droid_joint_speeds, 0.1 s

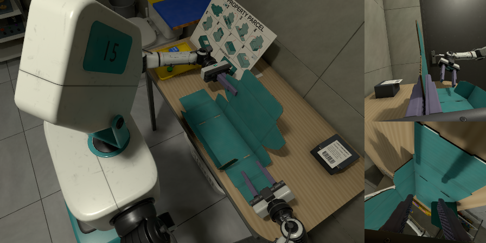R joints 31 66 -34 102 -57 55 82, 484 -192 72, 27 85 -45, -87 1 -50, 55. L joints 65 34 -67 52 -13 76 -96, 588 87 168, 0 -99 11, -100 0 4, 3. Torso joints 282. Base. Camera 73 -311 891, 30 44 -85, 87 -49 5

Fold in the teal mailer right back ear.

[-0.05, 0.07, 0.09, -0.23, 0.19, 0.20, -0.25, 0.57, 0.00, 0.00, 0.00, 0.00, 0.00, 0.00, 0.00, 1.00, 0.000, 0.000, 0.000, 0.00]
